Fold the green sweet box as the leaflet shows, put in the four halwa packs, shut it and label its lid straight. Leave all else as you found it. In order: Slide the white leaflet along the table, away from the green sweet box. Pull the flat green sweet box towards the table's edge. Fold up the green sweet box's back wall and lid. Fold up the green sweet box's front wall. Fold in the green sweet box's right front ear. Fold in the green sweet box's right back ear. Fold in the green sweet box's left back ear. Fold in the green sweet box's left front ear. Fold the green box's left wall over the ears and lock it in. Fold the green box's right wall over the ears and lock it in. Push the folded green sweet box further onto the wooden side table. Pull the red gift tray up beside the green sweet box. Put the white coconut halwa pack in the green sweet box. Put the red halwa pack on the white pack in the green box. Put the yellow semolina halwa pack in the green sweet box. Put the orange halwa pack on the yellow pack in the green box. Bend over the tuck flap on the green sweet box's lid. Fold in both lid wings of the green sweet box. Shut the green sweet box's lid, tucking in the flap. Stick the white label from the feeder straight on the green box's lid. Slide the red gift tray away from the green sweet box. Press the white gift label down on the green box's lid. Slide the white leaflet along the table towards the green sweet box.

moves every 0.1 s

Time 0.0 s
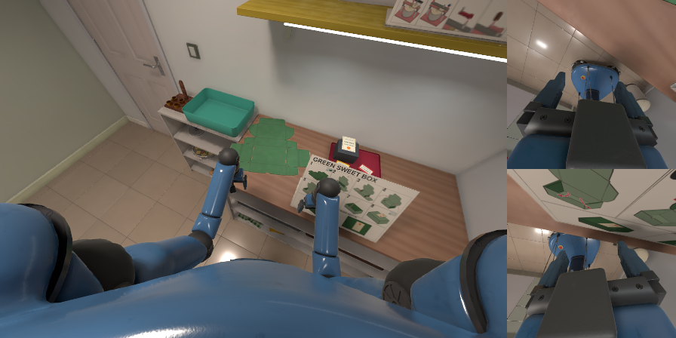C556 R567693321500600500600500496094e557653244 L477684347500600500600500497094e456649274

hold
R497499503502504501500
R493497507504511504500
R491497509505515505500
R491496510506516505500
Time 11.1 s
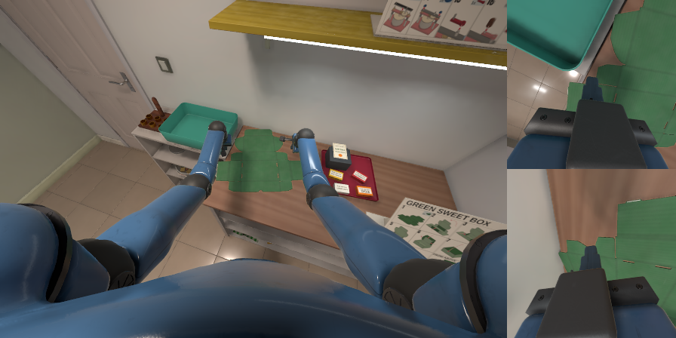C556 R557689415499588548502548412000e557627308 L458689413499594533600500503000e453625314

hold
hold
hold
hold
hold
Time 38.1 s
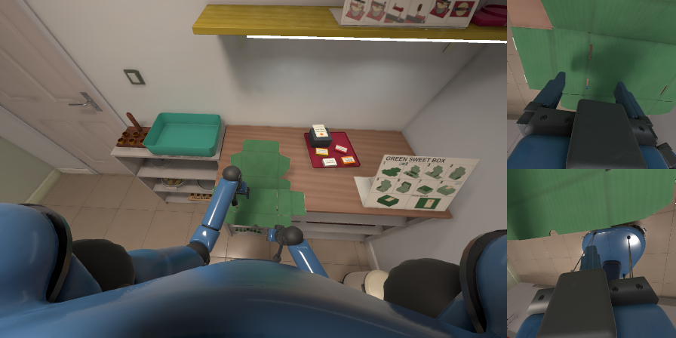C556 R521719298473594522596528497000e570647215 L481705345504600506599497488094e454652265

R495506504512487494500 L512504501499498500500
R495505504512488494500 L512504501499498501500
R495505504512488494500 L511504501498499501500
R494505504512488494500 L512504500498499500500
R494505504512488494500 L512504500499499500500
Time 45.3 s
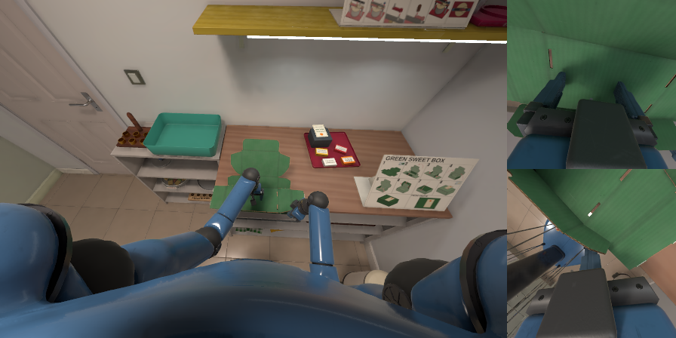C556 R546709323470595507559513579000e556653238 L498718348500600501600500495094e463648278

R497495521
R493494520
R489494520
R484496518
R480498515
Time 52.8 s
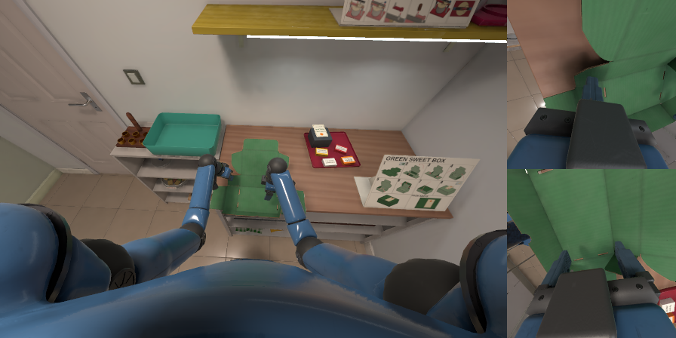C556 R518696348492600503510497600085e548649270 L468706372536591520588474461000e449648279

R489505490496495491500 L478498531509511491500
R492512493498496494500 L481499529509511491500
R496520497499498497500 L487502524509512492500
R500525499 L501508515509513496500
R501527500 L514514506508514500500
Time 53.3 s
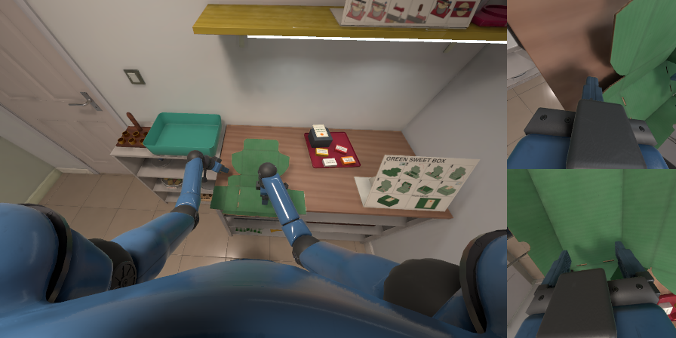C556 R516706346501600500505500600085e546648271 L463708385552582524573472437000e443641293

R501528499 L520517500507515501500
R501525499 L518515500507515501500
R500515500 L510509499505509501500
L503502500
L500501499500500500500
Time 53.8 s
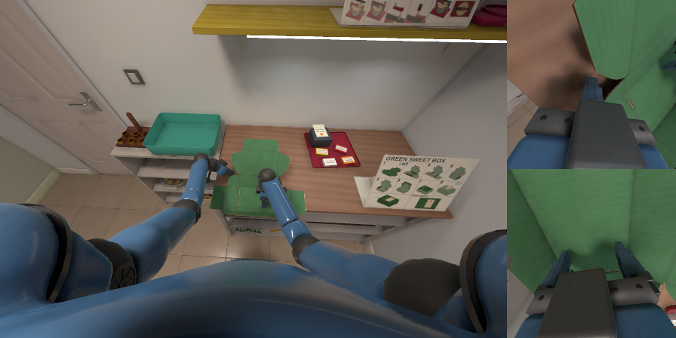C556 R515715346500600500505500600085e545648272 L469713385555581522561479424000e444639297

hold
hold
L500499500
R500500499
R500499499 L500499501
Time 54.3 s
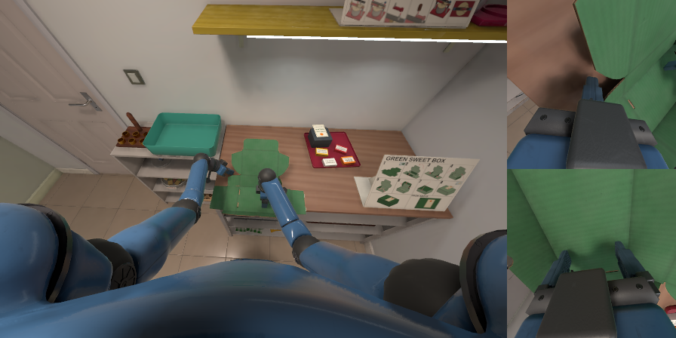C556 R515715345500600500505500600085e545648272 L468713385555581522561479424000e444638298

R500499499
hold
hold
hold
R500505500 L500500497
R500510500 L501500495
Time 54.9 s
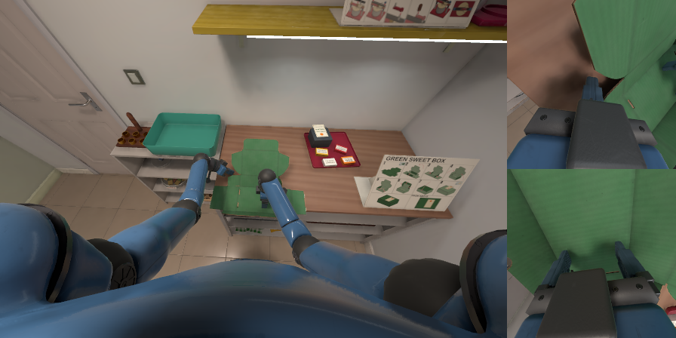C556 R515716345500600500505500600085e545648272 L469713385555581522561479424000e444639297

R500511500 L501500494
R500510500 L500499494
R500508500 L495497488
L492494483499500501500
L493493481499500502500
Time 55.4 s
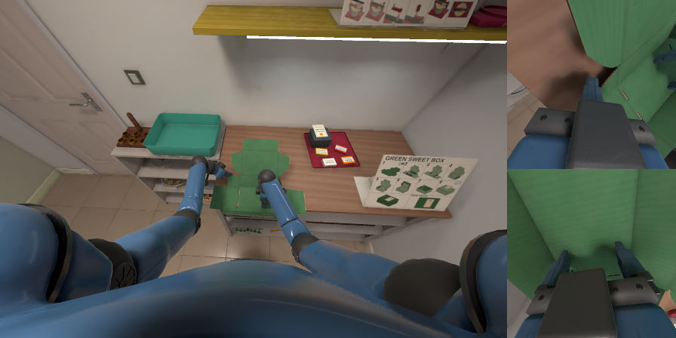C556 R515718346500600500505500600085e545648274 L467710379554581522561480424000e444643291

L497493479499500502500
L501493480498500502500
L504493482498500502500
L509493484499500502500
L514493485499500502500
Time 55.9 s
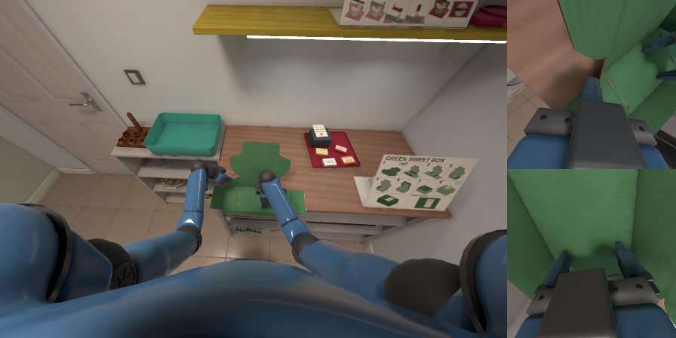C556 R515718346500600500505500600085e545648274 L469706368550584521563481424000e446648278

L517494488499500503500
L520496490499500503500
L523499494499501503500
L523502497498501502500
L521504500498500502500
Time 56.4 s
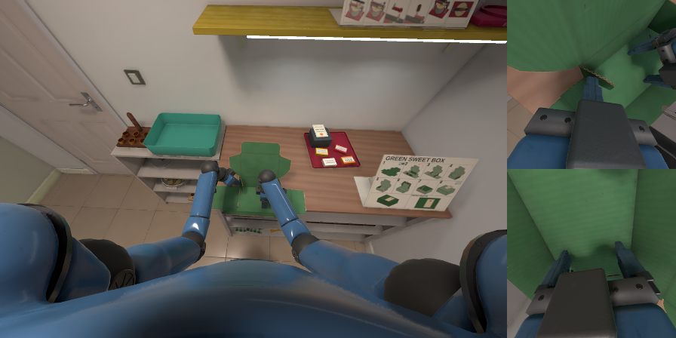C556 R515718346500600500505500600085e545648273 L480704364545587518563483425000e450650274

L520506503499500502500
L519508505499500503500
L518510507499500503500
L515512506499500502500
L510508506
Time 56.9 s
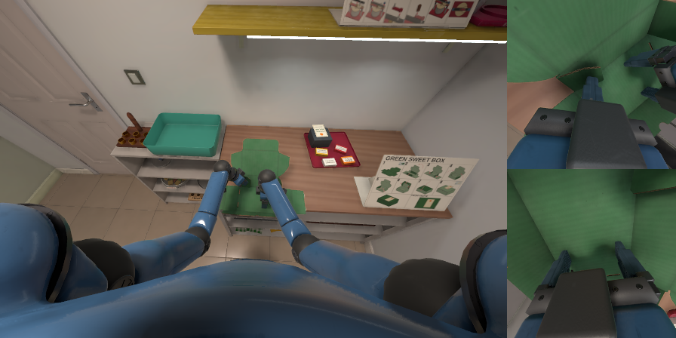C556 R515718346500600500505500600085e545648273 L490709366541590517564485425000e453649278

L498490501
L488470497501500498500
L484460495501500497500
L484460493500500497500
L487477476496496498500
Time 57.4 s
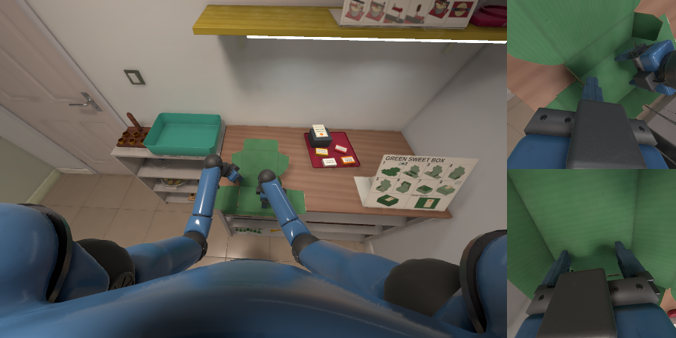C556 R515718346500600500505500600085e545648274 L484692362544588518565483426000e451650274

L490497458493492498500
L492506449492490497500
L493508448491490497500
L492510448491491499500
L491512449491491500500
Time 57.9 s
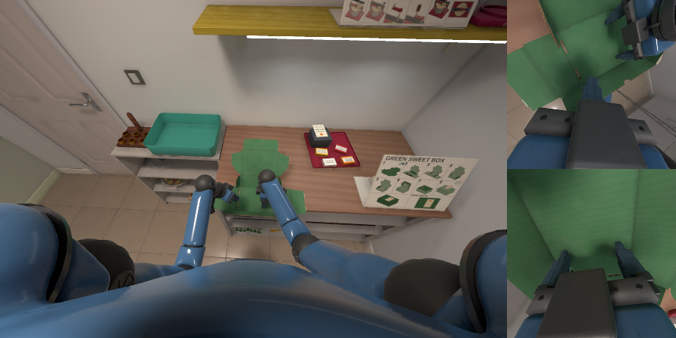C556 R515718346500600500505500600085e545648274 L480695333544589513576471442000e449653250

L490514450492491502500
L488516452492492503500
L487517463493493503500
L487516477495495504500
L492510490497497503500
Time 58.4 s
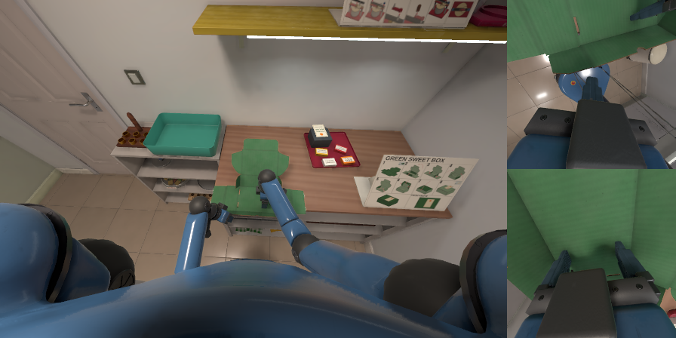C556 R515718346500600500505500600085e545648274 L474703313538592508585469456000e448651229

hold
hold
hold
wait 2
L499501502
L499502503
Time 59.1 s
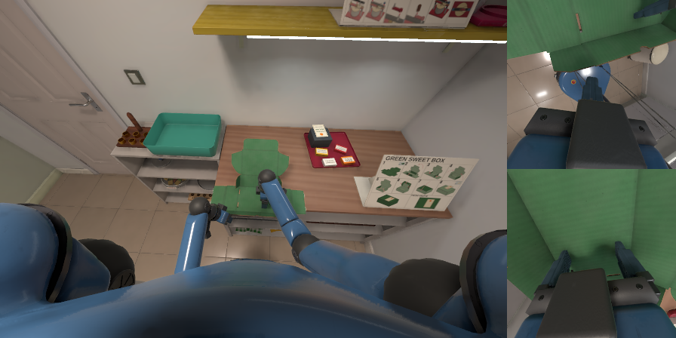C556 R515718346500600500505500600085e545648273 L473704312537592508585469457000e448651228

hold
hold
hold
L485516505497498504500
L473528511495497507500
L478518517496498505500
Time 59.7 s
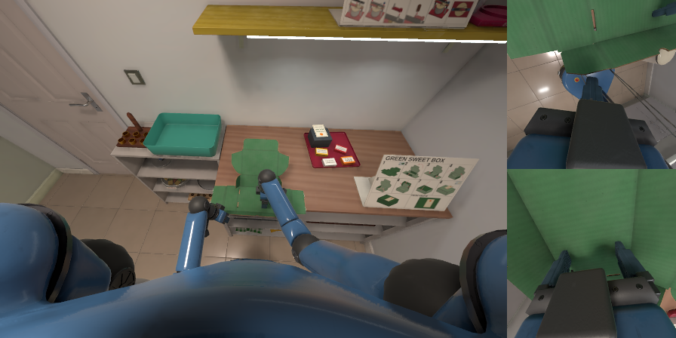C556 R515718346500600500505500600085e545648274 L467710315533594505587472460000e449652232

L490502522
L497494524
L500492523
L502493521
L505494519
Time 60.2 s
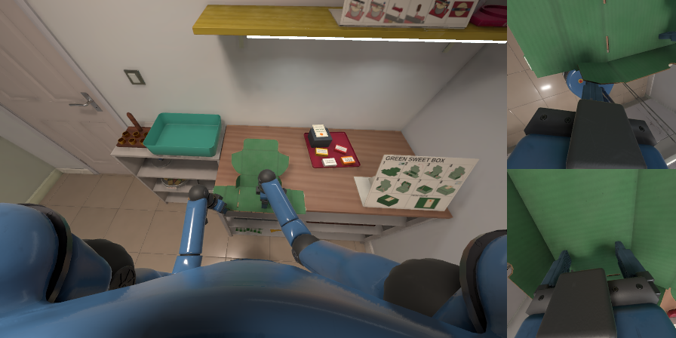C556 R515718346500600500505500600085e545648273 L465708326531595504588473461000e449653244

L509494519
L514493518
L519494515
L521497512
L522499508
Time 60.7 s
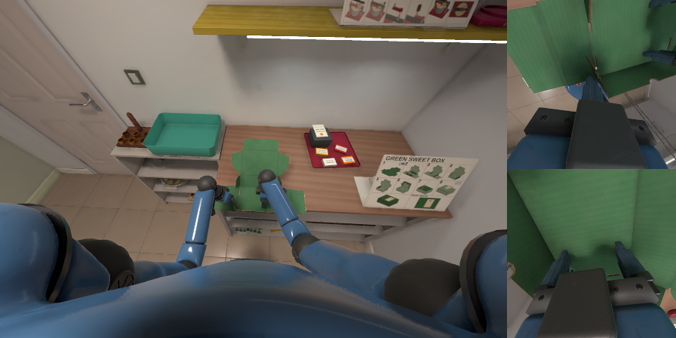C556 R515718346500600500505500600085e545648273 L473705334531595504588473461000e449653253

L523500504
L522503500
L521506497
L520509494
L518510492
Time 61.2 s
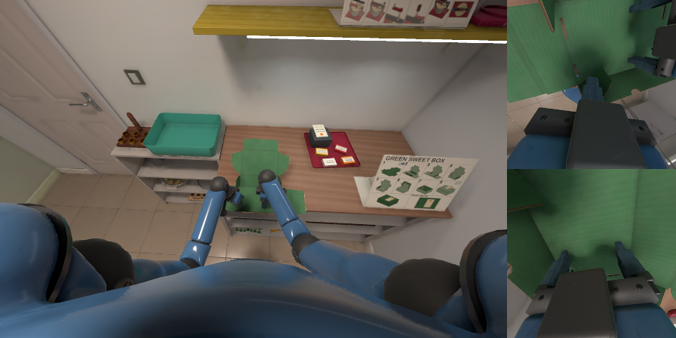C556 R515718346500600500505500600085e545648273 L485707333531595504588473461000e450653253

L513509493
L506503496
L495486504
L485469512
L483462512
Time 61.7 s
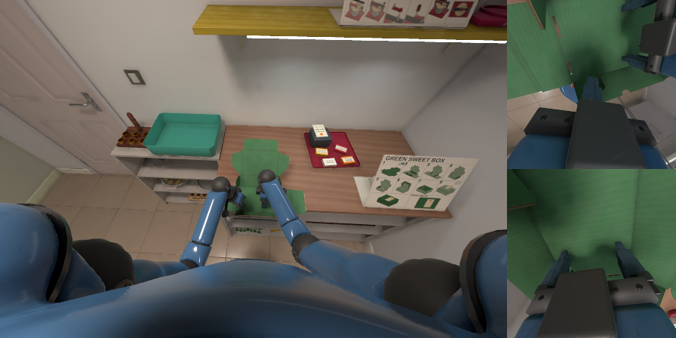C556 R515718346500600500505500600085e545648273 L485702333531595504588473461000e450653253

L483466505500499499500
L476487492499496493500
L468511480497493487500
L463522475497492484500
L462524476498492484500
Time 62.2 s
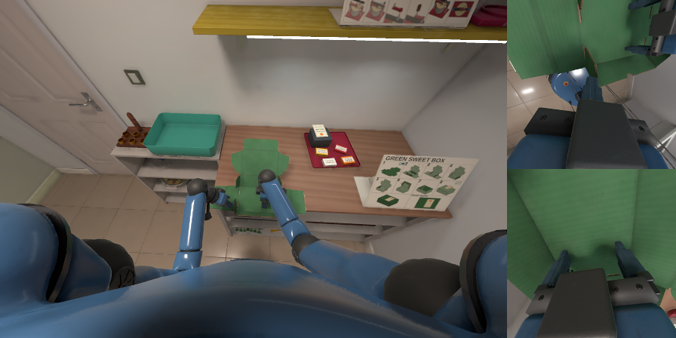C556 R515718346500600500505500600085e545648273 L471698326546588505585457469000e449653244

L464529486498491486500
L466535495497491487500
L468537500497492488500
L469536502497492489500
L473532504496493491500
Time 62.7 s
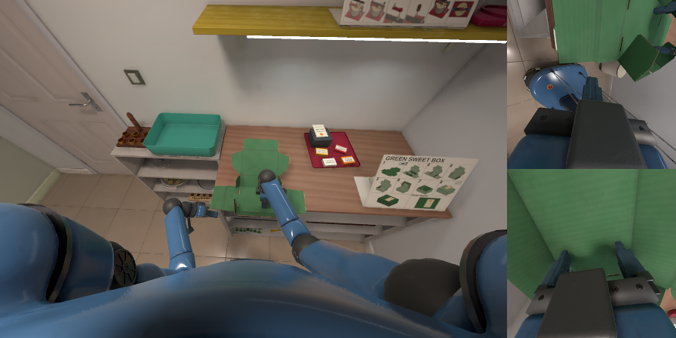C556 R515718346500600500505500600085e545648273 L452716322566574512575435485000e450653247

L477528505496494493500
L479526505496495494500
L480524505496495495500
L486517504497496497500
L493510502498498499500
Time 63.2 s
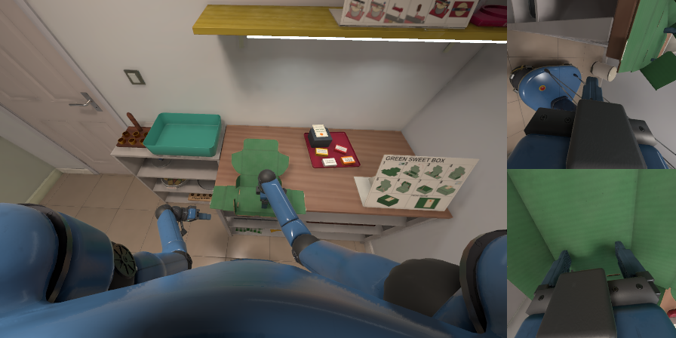C556 R515718346500600500505500600085e545648273 L441729323574566514567426496000e440652260

L497504502
L499501501500500500500
hold
hold
L501501516500500500540
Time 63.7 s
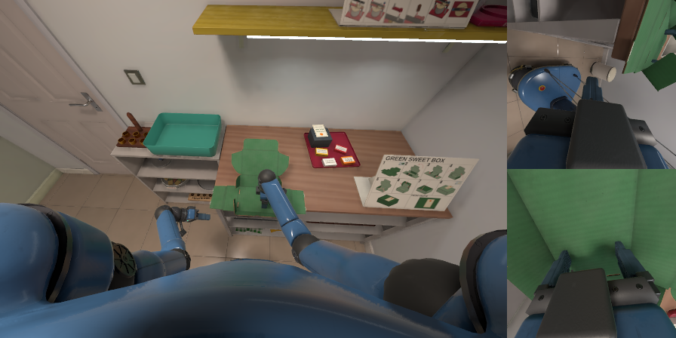C556 R515718346500600500505500600085e545648273 L440730324574566514567425497000e439652261

L501500528500500500540
L500499524499500500540
L501496513499500500540
L501485506
L502474502
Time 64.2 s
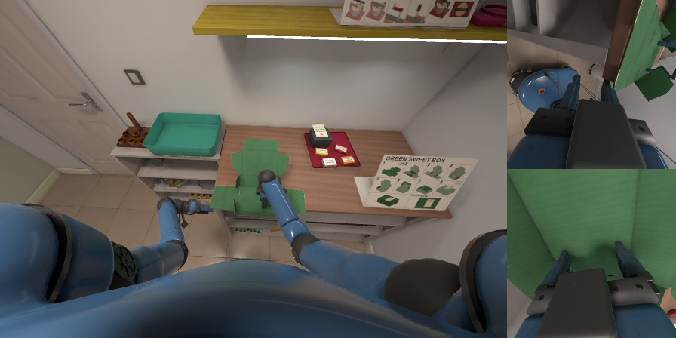C556 R515718346500600500505500600085e545648273 L441727333574566514567425497045e437651267

L504469501500500501500
L506469502
L508470502500500502500
L510471504500500503500
L512475511500501503500
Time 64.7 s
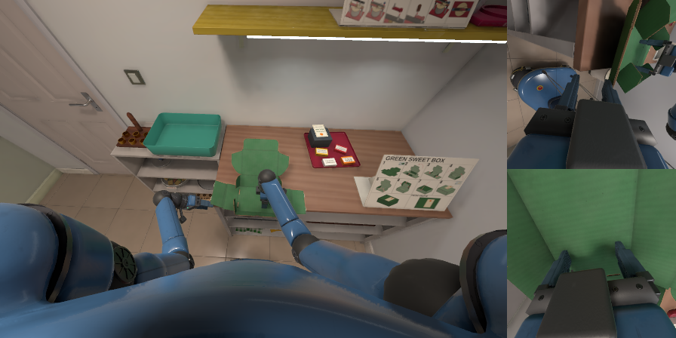C556 R515718346500600500505500600085e545648273 L444710333571569514570428497045e443653259

L514479518499502504500
L514481521499501505500
L515482521499501506500
L517482519501500506500
L520483518502499506500
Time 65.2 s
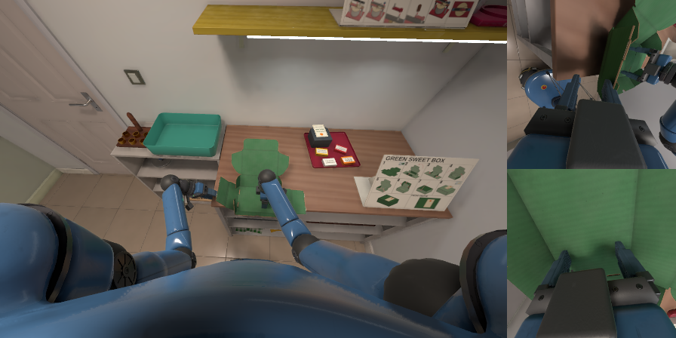C556 R515718346500600500505500600085e545648273 L452699343564576512577436496045e444652262

L522484516503497506500
L523484515504497506500
L525487510504497506500
L526490504503498506500
L524493501503499505500
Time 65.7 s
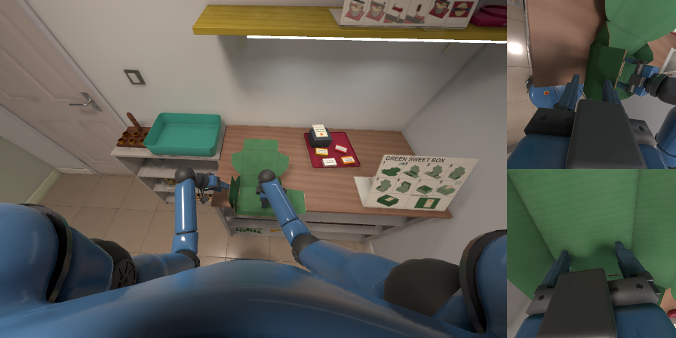C556 R515718346500600500505500600085e545648273 L466691349553583520585447496045e447653259

L517496501502499503500
L500502501501499500500
L482507502500500497500
L473512503499500496500
L472514504500500496500
